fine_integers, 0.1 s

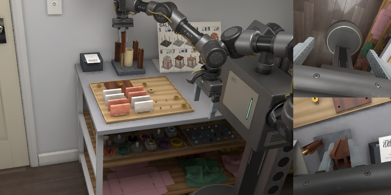R 424 -737 216, 0 26 -96, 100 -2 0, 25. L 370 112 307, 0 0 -100, 0 -100 0, 110. Base. Camera 969 1039 982, -32 -79 -52, -94 33 8
42356,-73713,21597,-20966,-20615,-2763,2544,36974,11234,30707,31404,12,-9,11000,0,0,0

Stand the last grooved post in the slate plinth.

42457,-73701,16970,-20978,-20669,-2796,1644,36991,11206,30724,31406,14,-4,11000,25,0,3
